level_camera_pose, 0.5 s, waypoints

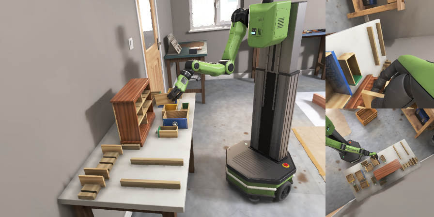R 1 481 1158, -70 71 8, -9 3 -100, 2, tips 16 35 124, 26 53 125, 3 52 125, -12 51 122. Base. Camera 663, -5 42 91, 99 11 0
R500620540430571508491503400002t500500500i500500500m500500500r500500500 B500500500

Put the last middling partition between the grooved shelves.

R494623540430570511490505401000t502534483i494485492m501491495r501494497
